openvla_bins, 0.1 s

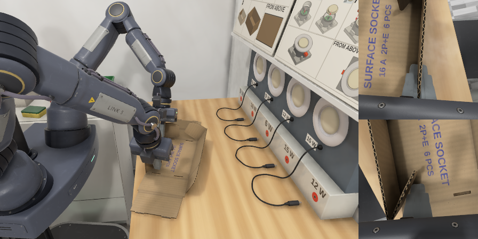R -67 139 760, 10 66 74, 95 14 -26, 0. L -72 77 879, -7 99 7, -98 -9 19, 2. Base. Camera 517, -1 -87 -49

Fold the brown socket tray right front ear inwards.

132 132 120 127 125 127 1 128 128 128 128 128 128 0 128 128 128
